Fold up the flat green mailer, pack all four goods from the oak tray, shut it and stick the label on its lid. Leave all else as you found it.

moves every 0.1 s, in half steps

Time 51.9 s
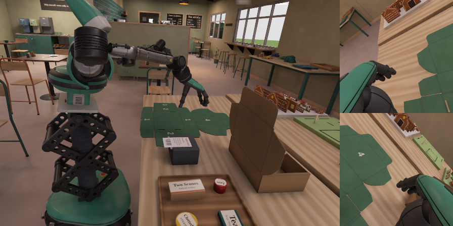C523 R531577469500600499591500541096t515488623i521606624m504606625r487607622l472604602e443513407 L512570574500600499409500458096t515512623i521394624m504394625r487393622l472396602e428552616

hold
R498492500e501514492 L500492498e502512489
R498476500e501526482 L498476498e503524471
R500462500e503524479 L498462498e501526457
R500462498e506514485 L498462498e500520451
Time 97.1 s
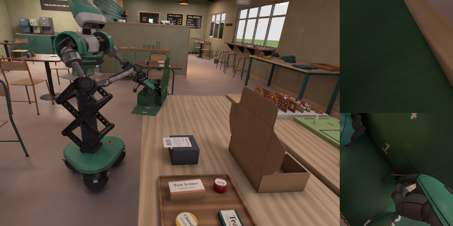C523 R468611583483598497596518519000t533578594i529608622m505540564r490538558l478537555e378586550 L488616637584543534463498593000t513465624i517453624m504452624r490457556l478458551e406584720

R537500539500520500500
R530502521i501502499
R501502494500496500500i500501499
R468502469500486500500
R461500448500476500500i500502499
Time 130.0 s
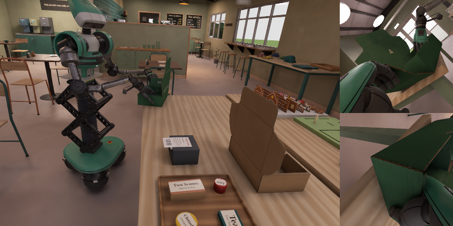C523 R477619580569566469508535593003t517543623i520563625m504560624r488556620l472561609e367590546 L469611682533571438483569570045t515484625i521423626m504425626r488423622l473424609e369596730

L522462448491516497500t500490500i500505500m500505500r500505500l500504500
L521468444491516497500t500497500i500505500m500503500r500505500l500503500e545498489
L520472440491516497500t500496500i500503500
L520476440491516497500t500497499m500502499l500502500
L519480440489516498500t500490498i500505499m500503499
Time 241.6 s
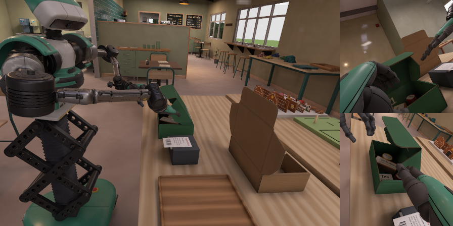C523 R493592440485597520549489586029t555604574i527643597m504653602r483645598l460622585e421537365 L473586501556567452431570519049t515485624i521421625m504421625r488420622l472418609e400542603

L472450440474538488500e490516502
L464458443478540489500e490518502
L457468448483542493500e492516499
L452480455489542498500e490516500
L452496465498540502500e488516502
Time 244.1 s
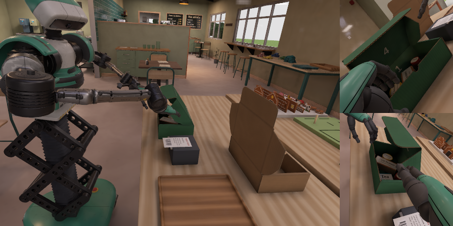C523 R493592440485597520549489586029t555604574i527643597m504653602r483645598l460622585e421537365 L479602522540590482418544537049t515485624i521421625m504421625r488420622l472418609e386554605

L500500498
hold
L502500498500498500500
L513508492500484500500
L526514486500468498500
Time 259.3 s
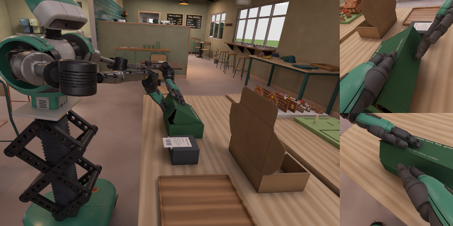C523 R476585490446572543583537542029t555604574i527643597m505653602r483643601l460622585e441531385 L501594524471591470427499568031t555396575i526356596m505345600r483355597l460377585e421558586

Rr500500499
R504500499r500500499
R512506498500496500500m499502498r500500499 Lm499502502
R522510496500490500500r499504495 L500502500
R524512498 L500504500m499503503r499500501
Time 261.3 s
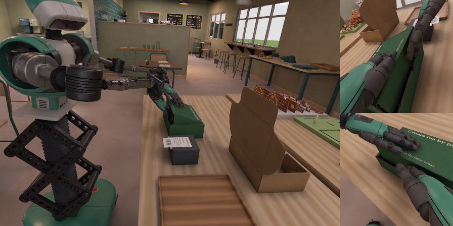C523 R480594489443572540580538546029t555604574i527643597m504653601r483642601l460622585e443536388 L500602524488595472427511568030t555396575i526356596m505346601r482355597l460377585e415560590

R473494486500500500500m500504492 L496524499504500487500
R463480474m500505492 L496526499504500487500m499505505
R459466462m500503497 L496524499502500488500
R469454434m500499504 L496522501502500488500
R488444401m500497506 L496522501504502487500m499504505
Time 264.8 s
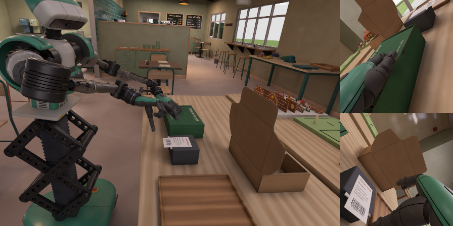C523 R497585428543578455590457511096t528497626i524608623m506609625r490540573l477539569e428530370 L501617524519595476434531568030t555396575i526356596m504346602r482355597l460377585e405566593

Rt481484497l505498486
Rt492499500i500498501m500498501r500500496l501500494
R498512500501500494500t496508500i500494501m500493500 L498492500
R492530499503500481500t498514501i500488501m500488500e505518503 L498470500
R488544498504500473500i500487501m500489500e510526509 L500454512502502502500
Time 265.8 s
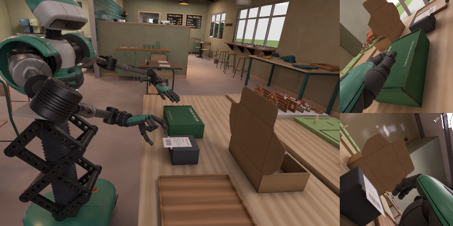C523 R494600428567561458570429509059t515505624i524578626m506580625r490540566l478539559e430544373 L498604541519595476438530572029t555396575i526356596m505348602r482355597l460377585e399558599

R504542501504500473500t500511500i500488500m500488500e499560516 L484486588500508500500
R519534503503500479500t500511500i500494500m500495500e499550518 L484486588500508498500
R529524503502500486500t500511500i500496500m500495500e503534518 L484486588500508498500
R531514505501500492500t500511500m500497500 L484488588500508500500
R531508505501500496500t500503499i500496499m500497499 L489490567
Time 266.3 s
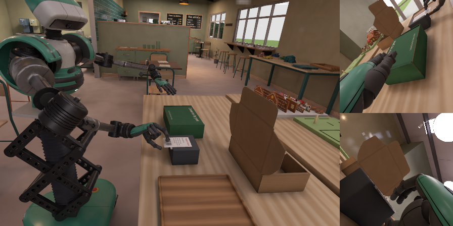C523 R500607429576551459559419508032t515522624i524569626m506569625r490540566l478539559e431555378 L494601563519595475443531576030t555396575i526356596m505347602r482355597l460377585e392554603

R531504503t501512497i499492498m500491497r500501498l501501498 L495494531500502500500
R523502502t500503500i499500500m500499500r500500501l501500500
Rt500508499i499498500m500498500r500500499
Rt501514497i499495499m500495499r500500498l500500498
Rt500498501i501503501m500502501r500500501l500500501 L498500500
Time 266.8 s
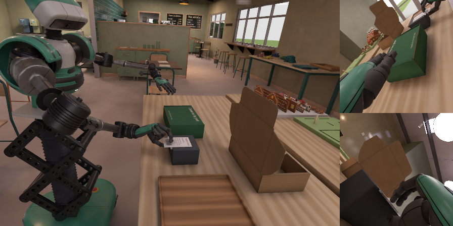C523 R504607430576551459558419507013t516535622i523562624m506563624r490540564l479539558e432556379 L494600565518595475444531576030t555396575i526356596m505347602r482355597l460377585e392553604

Rt500494502i501502501m500502501l500500501
Rt499497502i501498501m500498501r500500502
Ri500495500m500496500
Rt500505500i500494500m500495500 L500500500
Rt500504500i500499500m500495500
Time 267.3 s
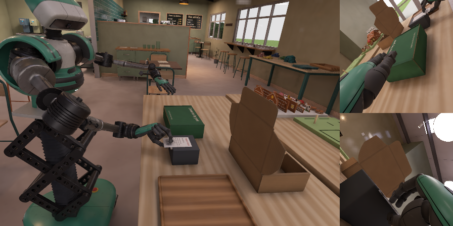C523 R504607430576551459558419507014t515532624i524561626m506561625r490540566l479539560e432556379 L494601565518595475444531576030t555396575i526356596m505347602r482355597l460377585e391553604

Rt500504500
Rt500504500m500495500
Rt500504500m500495500
Rt500504500m500495500
Rt500504500m500500499
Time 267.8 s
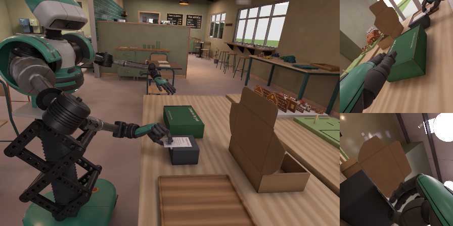C523 R504607430576551459558419507007t515537624i524562626m506556626r490540566l479539560e432556379 L494601565518595475444531576030t555396575i526356596m505347602r482355597l460377585e392553604

Rt500504500m500500499
Rt500505500
Rt500501500i500498500
Rt502508497i499494498m500495498r500500499l500500499
Rt503514494i498490497m499491496r500500497l500500497
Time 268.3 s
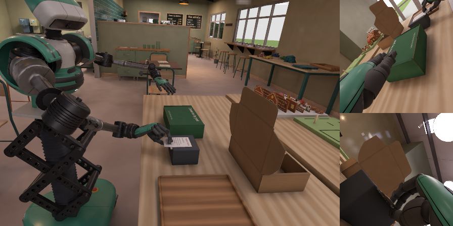C523 R504607430576551459558419507002t514541624i524561625m507557625r490540566l479539559e432556379 L494600565518595475444531576030t555396575i526356596m505347602r482355597l460377585e391553604

Rt503518492i498489496m499489495l501500497
Rt503514494r500500497
Rm499489495r500500497l501501497
Rt503512495
Rr500500497
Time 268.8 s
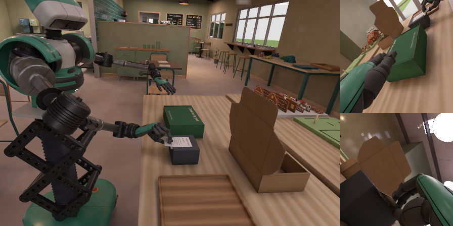C523 R504607430576550459558419507000t515544622i523559625m506556625r490540561l479540555e432556379 L494601565518595475444531576030t555396575i526356596m505347602r482355597l460377585e391553604

Rr500500497l500500498
Rl500500498
R496504499r500501497l500500498
R489502498
R481496495
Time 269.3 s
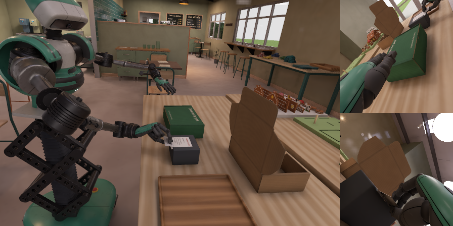C523 R504607429576551459558419507000t516545622i523559625m505556625r491541557l479540552e432556379 L494601565518595475444531576030t555396575i526356596m505347602r482355597l460377585e391553604

R467486495t501511496m500489494r499501499l500501499
R455472495t498510496
R457454495
R471440495t499511495i499492497m500492496r500502499l500501499e488470476
R488424498t499511495e490462477
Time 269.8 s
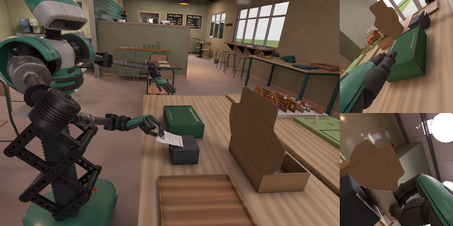C523 R495596428576551459558419507000t517545623i523557624m506553623r490542556l478542551e428552374 L494600565518595475444531576030t555396575i526356596m505347602r482355597l460377585e391553604

R498414500e488462478
R502408500t498512495i499494498e484466478
R502416500e487468482
R500450500e494480491
R500482500
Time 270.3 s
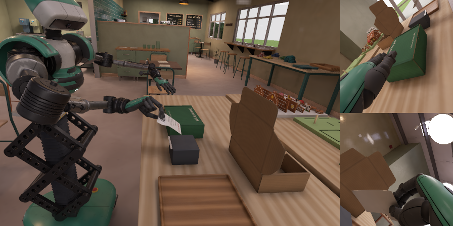C523 R495578428576551459559419507000t517544623i523556624m506552623r490543556l478542550e425543369 L494601565518595475444531576030t555396575i526356596m505347602r482355597l460377585e392553604

hold
hold
R500500500t497512495m499494497
Re489522496
Re478540491
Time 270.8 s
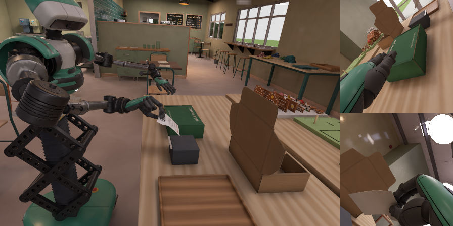C523 R496578429575551459559419507000t516544623i523556624m506552623r490543556l478542550e424545368 L494601565518595475444531576030t555396575i526356596m505347602r482355597l460377585e391553604

Re472546492
R500500500e473544494
Rt496512495m500493497e473544496
Re473544496
Re473544498
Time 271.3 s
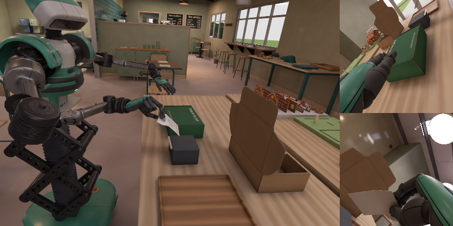C523 R496578428575551459559419507000t516544623i523556624m506552624r490543556l478542550e417556367 L494601565518595475444531576030t555396575i526356596m505347602r482355597l460377585e392553604

Re472542501
Re470544503
Re468544505
R500500500e469546509
R500498500500500498500t495512495e467546511
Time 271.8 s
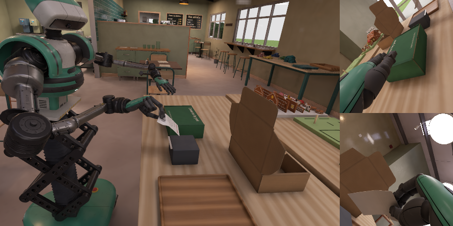C523 R496578428575551459559419507000t516544623i523556624m506552624r490543556l478542550e410568368 L494601565518595475444531576030t555396575i526356596m505347602r482355597l460377585e391553604

Re464548514
Re462550518
Re461552523
Re458554527
R500498500e455556534
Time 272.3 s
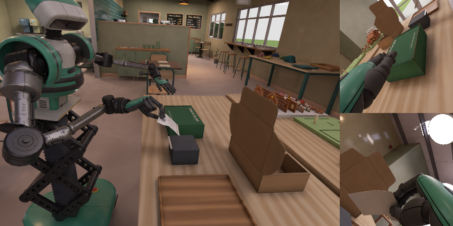C523 R496578429576551459559419508000t516544623i523556624m506553624r490543556l478542550e400581373 L494601565518595475444531576030t555396575i526356596m505347602r482355597l460377585e392553604

Re452556540
Re449554547
Re448552555
R500500498t494512494e447552561
R505500507502492498500e452540553
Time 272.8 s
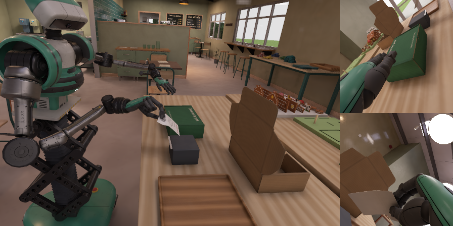C523 R496578429576551460559419508000t515544623i523556624m506553624r490543556l478542550e387595387 L494601565518595475444531576030t555396575i526356596m505347602r482355597l460377585e392553604

R518498525504472497500e474512512
R529498540503456495500
R533500543503448495500
R536500545505446495500
R536500547506446497500
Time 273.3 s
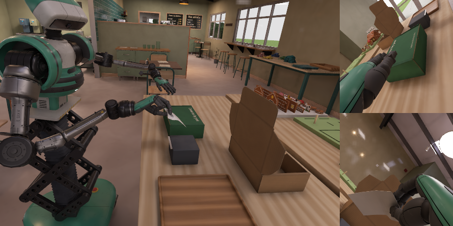C523 R503578439586549490550417525000t515544623i523556624m506552624r490543556l478542550e386593383 L494601565518595475444531576030t555396575i526356596m505347602r482355597l460377585e391553604

R536498547504446497500
R536498547504446497500
R536500547506448497500
R538500546506448497500
R538500546504446497500
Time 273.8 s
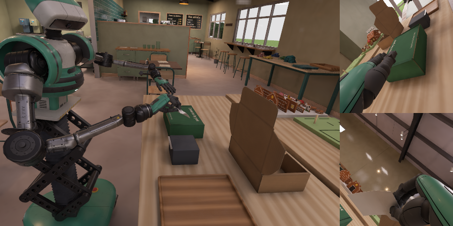C523 R514578454581546536530415543000t515544623i523556624m506552624r490543556l478542550e398586378 L494601565518595475444531576030t555396575i526356596m505347602r482355597l460377585e391553604

R540500544504446497500
R542500544504448499500
R542500546504448499500
R541500552504448497500e589482560
R540502560506448497500
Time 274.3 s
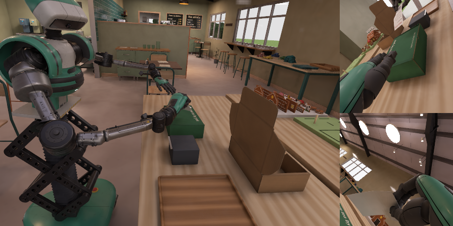C523 R524578468557543570506413548000t515544623i523556624m506552624r490543556l478542550e419580385 L494600565518595475444531576030t555396575i526356596m505347602r482355597l460377585e391553604

R531506578506452497500
R520510596506460497500
R505516607504474499500
R492520609504488501500
R485522606504498501500
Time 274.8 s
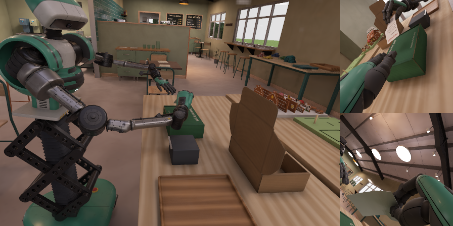C523 R526582494537538585493410543000t515544623i523556624m506552624r490543556l478542550e436576410 L494601565518595475444531576030t555396575i526356596m505347602r482355597l460377585e392553604

R481522605506502501500
R485524583i500495498
R493534542498500500500
R502538500494500499500 L506502489
R506540473492500499500 L520510462
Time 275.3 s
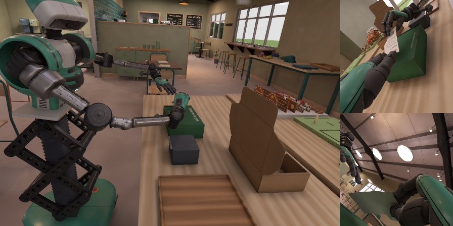C523 R524590507538538584493410544000t515544623i524556624m506553624r490543556l478542550e437578422 L495601564518595475444531576030t555396575i526356596m505347602r482355597l460377585e392554603

R506538461489500498500t494512495i499497499m499493496 L531516442
R505534459488500498500 L536518435
R506530461486500498500 L536518435e539520479
R506526465486500498500 L534518436
R505520471488500498500 L528514449
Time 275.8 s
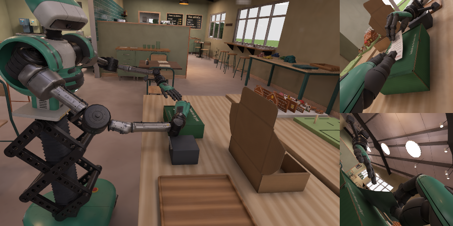C523 R525599497539547579492416554000t515544623i523556624m505553624r490543556l478542550e437578417 L504606547518595474444531576030t555396575i526356596m505347602r482355597l460377585e402560598

R503510483 L516506471
hold
Ri499495499m500492496
hold
hold
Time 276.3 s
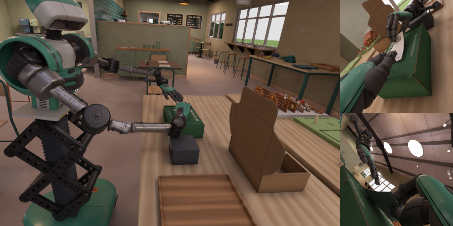C523 R526600496538548579491417555000t515544623i523556625m506553624r490543556l478542550e437577416 L505607545518595474444531576030t555396575i526356596m505347602r482355597l460377585e404561596

R500496502t495509496i500496498m500494497
R498494502t498504499i500499500m500498499
R497492505t500499500i500501500m500501500
R499492504t500499500i500502500 L500500498
R499490506t499498500i500502500m500502500 L502508477
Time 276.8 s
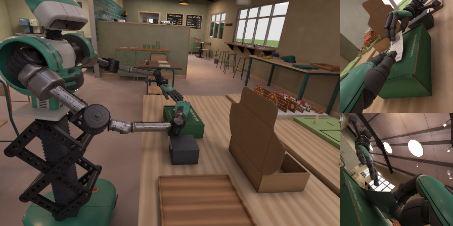C523 R526598496539548579492417555000t515543623i524558625m506554624r490543556l478542550e437577415 L505607545518595475443531576030t555396575i526356596m505347602r482355597l460377585e404561596

R499490506t499498500i500503500m500502500 L507518456502500500500
R499492506t499493500i500505500m500506500r500499501l500500501 L507522446
R499492504t500485500i500509500m500510500r500498504l500498503 L508524450
Rt500483501i500507501m500509501l501497504 L504526465
Rt501485500i500503500m500506501r500499506l500499504 L501530482
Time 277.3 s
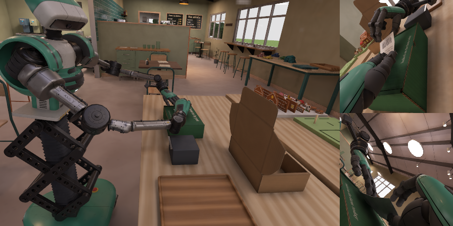C523 R525596498539548579492417555020t514530624i524566625m506563624r490541559l478540553e437577415 L507613534518595475444531577030t555396575i526356596m505347602r482355597l460377585e408565592

Rt501490500l500500503 L499532494
Rl500500502 L500530498
Rt500498500r500500502l500500502 L500530498
Rt500501500m501501500r500500502 L498532500
Rt500503501i500501501r500500502l501500502 L498528500i500502502r500502503
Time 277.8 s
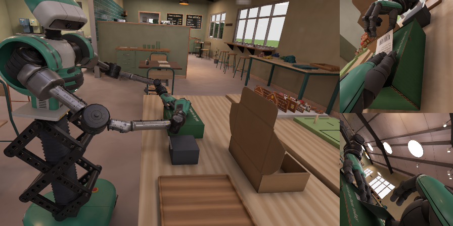C523 R525596498539548579491417555030t515521624i524566625m506566625r490541564l478540557e437577415 L507619533521594473444534576033t555396575i527354593m505343597r482352593l460377585e407569590

Rt501504501r500500502l501500502 Li500503504l500499499
Rt501505500 Lm499504505r500504505
Rt501504500r500499501l500500501 L498518498505500507500m499505506
Rt501504500 Li500506507m499507509l500501501
Lm499508510r500505506l500502501
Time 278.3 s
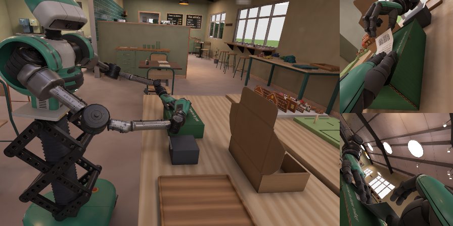C523 R525596498539548579491417555025t515526624i524567626m507566625r490540566l478540559e437577415 L507619533522594472444535575033t555396575i527354593m505343597r482352594l460376584e407570590

Rt500503500 Li501507508m499508510r500506507l500501501
L498518500r500507508l500501501
R504502499 Li501507507m499508509r500507508
Li500507507r500508508
Li500507507m499508509
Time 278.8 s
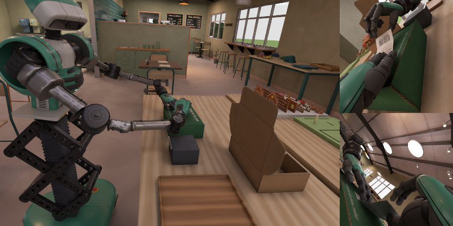C523 R525596497539548579491417555023t515529624i524567626m507566625r490540566l478540559e437577415 L507618532523593472444536575031t555396575i527356596m505345600r482354596l460378586e407570590

Rt500499500 Li500507507m498509510r500507508
Li500507507m498509510r500507508
Li500507508m498510510
hold
Rt500499500 Lr500507507
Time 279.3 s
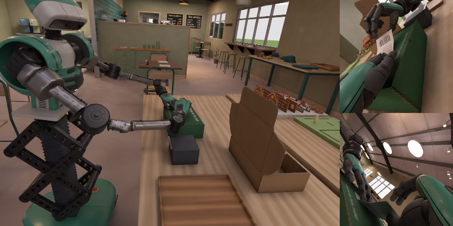C523 R525596497539548579491417555023t515528624i524567626m507566625r490540566l478540559e437577415 L507618532523593472445536575030t555396575i527357597m504346601r482355598l460378586e407570590

R504502499t499499500 Li501506506m499509510
R505500495 Lm499509510
R506500487
R507500479
R509496466498502500500 Lm498509509
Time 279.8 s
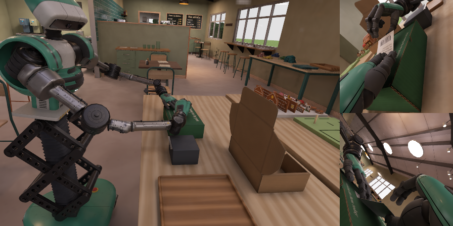C523 R525597496538548579491417555025t518526625i524567626m507566625r490540566l478540559e437577414 L507618532523593472445536575030t555396575i527357597m505346601r483355597l460378586e407570590

R511492454498506500500 Li500505506
R511490443494514499500t496501499
R509490446490522500500t499500500 Lm498510510
R509488446488526500500 Lm499511510
R507486446488528500500t501500500
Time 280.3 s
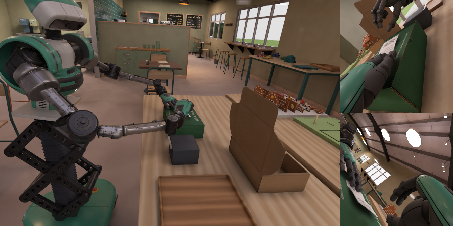C523 R528593481551554567501421562024t514527624i524567626m507566625r490540566l478540559e432578400 L507618532523593472445536575030t555396575i527357597m504346601r482355597l460378586e407570590

R507490456490524500500
R505494479 Lm499511511
Li500504505m499510510
Lm499510511
Li500506506m499512512
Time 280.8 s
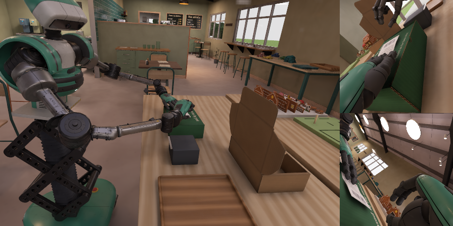C523 R528592476556556561506424564024t515527624i524567626m507566625r490540566l478540559e429577393 L507618532523593472445536575030t555396575i527356597m504346601r482355597l460378586e407570590

Li500508508m499512512
R503500493500502500500 L496520503r500506507
R506490465496508503500 L496496503i500505504
R509478430492514503500 L497474496i500504503m500511511e512470510
R510468411490518502500 L503472469r501505505
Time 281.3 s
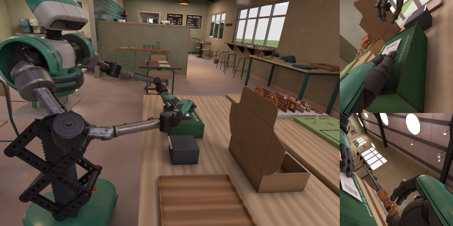C523 R530589466560558555511426566024t515527624i524567626m507566625r490540566l478540559e427575388 L507615531520594474444533576024t555396575i527362601m503353609r482360604l460378586e408567591

R507468408490520502500 L507484442i500498498m501507507r501500500
R507468408490520502500 L506508438i500496496m501504504r500496495
R509468407492518501500 L507524456i500496496m501503502r500494494
R509470409490518504500 L502540477m501501501r500496495
R511472417490518504500 L500548490m502502502
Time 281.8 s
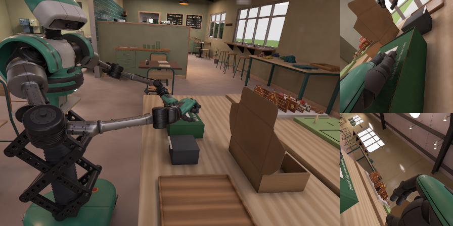C523 R531580442567564539524432569024t515527624i524567626m507566625r490540566l478540559e420563372 L509617521521594473443534575029t555396575i527357597m503348603r483356598l460378586e412568587

R507482446 L498540498m502502502r500499499
R505496479498504500500 L498530498m502504505
hold
L500516498i500501502m503506507r500501501
L497492496
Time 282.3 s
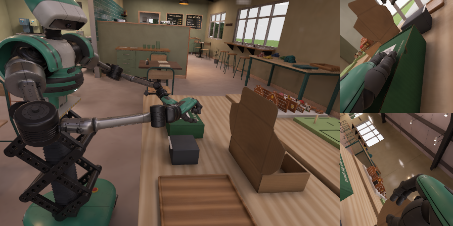C523 R532579437568564535527433569024t515527624i524567626m507566625r490540566l478540559e418560369 L509619520522594472444535575032t555396575i527355594m504344599r482353595l460377585e411570586

L499472492
L503468471i500502503m503506507r500503503
L509478454i500501501m501505505r500502502
L507502456m499499498r500501501e523498482
L504524473m498496496
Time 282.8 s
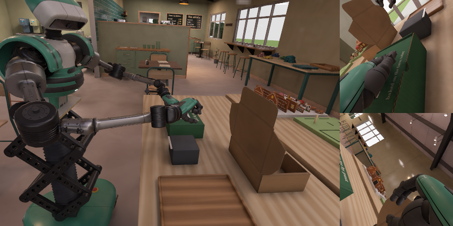C523 R532579437568564536527433569024t515527624i524567626m507566625r490540566l478540559e418560369 L510615512519595475443531576027t555396575i526359600m505350605r482356598l460378586e416568584

L500536488i500501500m499495495
L497540496i501497496m499498498
L498534500
L498528500
R504504499 Li501503503m499502502
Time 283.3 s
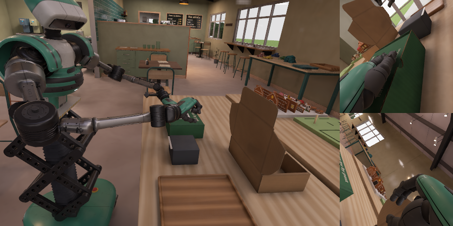C523 R532579437568564536527433569024t515527624i524567626m507566625r490540566l478540559e418560369 L510619511522594472444535575032t555396575i526355595m504344599r482353595l460377585e415571582

L498516500i501501500m499503503r500503504
L498488500i501504503m499503503
L499456504i502501500m500503503r500504504
L493432519i502500498m500503502r501502502
L487420543i501497496m500497496r500499499
